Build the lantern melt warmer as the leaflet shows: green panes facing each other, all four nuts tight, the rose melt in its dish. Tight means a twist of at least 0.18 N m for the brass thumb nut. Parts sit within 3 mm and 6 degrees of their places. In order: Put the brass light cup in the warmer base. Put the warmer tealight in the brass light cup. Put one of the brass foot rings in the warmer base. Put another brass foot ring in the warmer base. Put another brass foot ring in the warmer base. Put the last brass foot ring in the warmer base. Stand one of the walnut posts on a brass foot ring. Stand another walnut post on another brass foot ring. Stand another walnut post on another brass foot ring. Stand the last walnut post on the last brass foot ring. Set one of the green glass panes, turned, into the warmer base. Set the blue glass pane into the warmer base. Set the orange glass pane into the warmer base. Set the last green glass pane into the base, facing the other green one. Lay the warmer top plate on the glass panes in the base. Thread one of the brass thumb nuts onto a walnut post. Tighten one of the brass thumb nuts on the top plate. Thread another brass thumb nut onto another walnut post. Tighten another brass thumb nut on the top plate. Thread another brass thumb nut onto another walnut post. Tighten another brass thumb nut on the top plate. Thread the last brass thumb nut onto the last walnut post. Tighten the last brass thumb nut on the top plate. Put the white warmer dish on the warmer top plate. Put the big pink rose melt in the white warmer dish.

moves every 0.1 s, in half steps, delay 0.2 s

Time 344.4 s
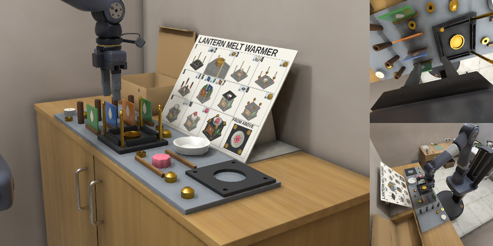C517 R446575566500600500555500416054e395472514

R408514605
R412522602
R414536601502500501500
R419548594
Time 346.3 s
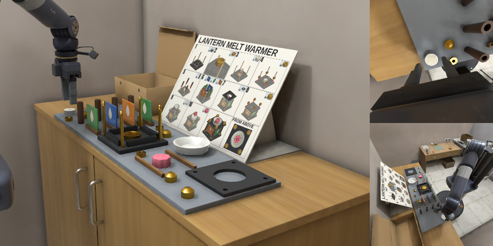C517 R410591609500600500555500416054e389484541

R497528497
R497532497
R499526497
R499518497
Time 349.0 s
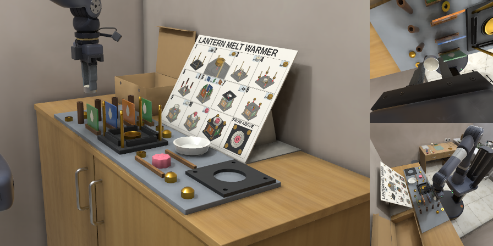C517 R437573576499600501555501416037e393472516

R593512394498500499500
R589524397
R582536402
R564546425
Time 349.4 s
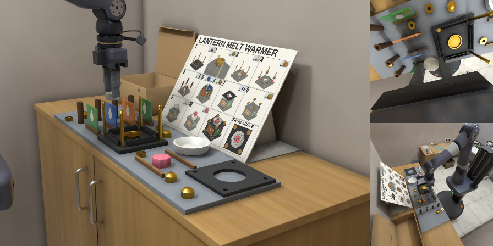C517 R457575554499600501555501416037e399472509

R543548451
R523540475
R509528489
R502514496
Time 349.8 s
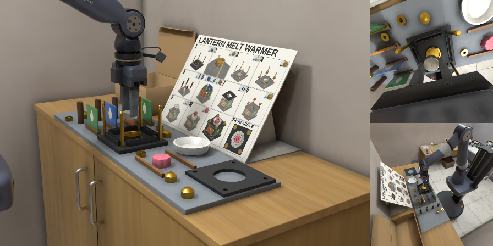C517 R466584542499600501555501416037e406474508

hold
hold
R498498499
hold
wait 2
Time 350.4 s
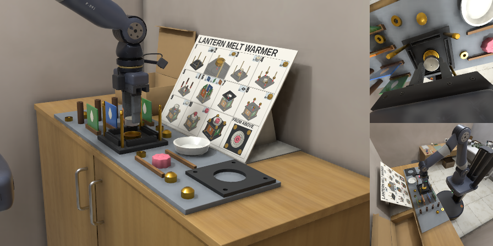C517 R467587542499600500555501416037e408475509

R498500499
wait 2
R500498500
hold
R500510500
R498528499
R498536499
R499528497
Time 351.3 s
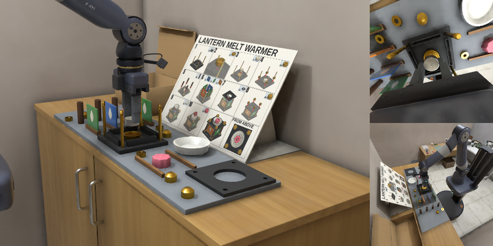C517 R467588542499600500555501416037e410476510

R501518498
R501514498
R498510499500500500514
R498504499500500500511
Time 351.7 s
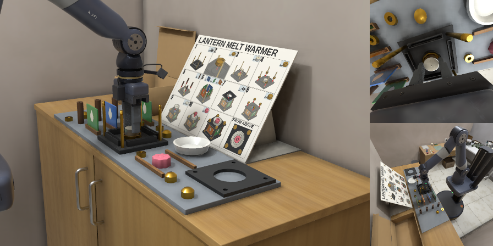C517 R467594542499600500555501416037e412478512

hold
hold
hold
hold
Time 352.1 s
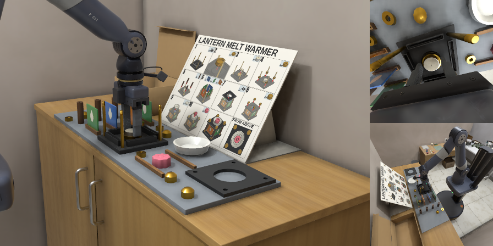C517 R467595542499600500555500416048e413478512

R500476496500496500500
R503450488500488500490
R510424467500462500500
R517408444500432500500
R522406427500412500500
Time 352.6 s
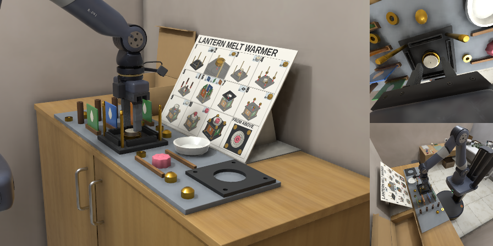C517 R467588540499600500561501421042e408475508

R523424419498404499500
R524460423498416499500
R522500433498432499500
R515552454498444499500
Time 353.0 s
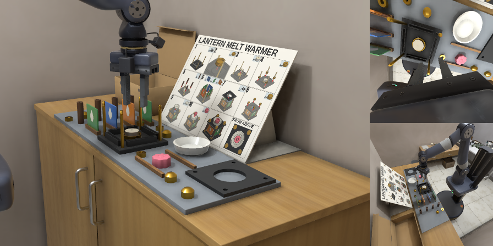C517 R472570525500600501596500474038e401471499

R509592473498454499500
R503594488497472501500
R499576497
R500548500
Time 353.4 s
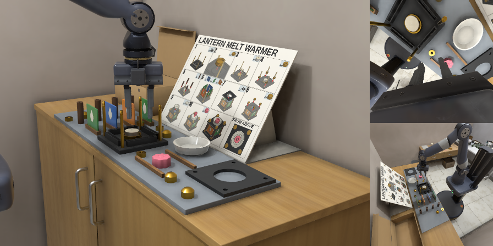C517 R475583516500600500599500512038e410474499

R498530499
R498512499
hold
hold
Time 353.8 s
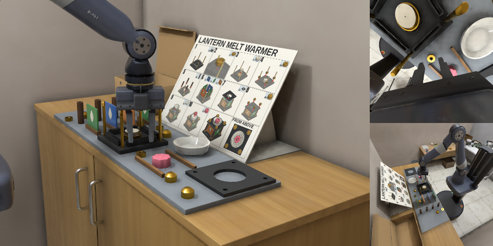C517 R475593516499600500599501514038e414476501

R500514500
R500528500
R499530497
R499524497503500499500
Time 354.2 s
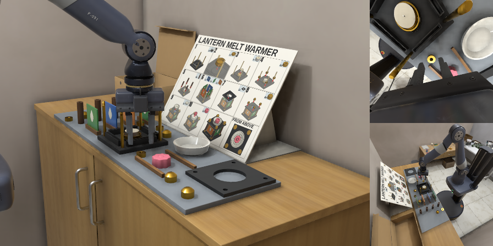C517 R475595516500600499599500514038e416478501

R498516499
R500510500
hold
hold
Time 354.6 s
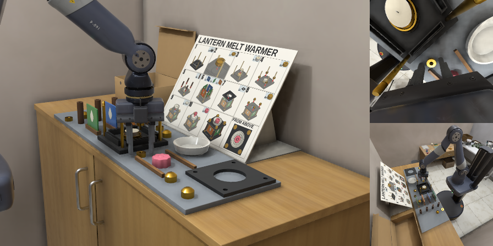C517 R475600516500600501599500514038e419479502

R498498499500500500478
hold
hold
hold
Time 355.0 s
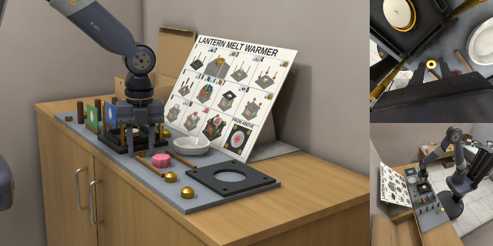C517 R475600516500600500599500514031e419479502

hold
hold
R501500498500500500491
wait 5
R498478499
R498450499
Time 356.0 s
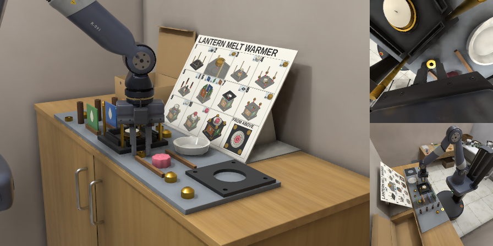C517 R475600516500600500599500514023e419479502

R493412501
R486386507
R470376515
R458380523499500502500
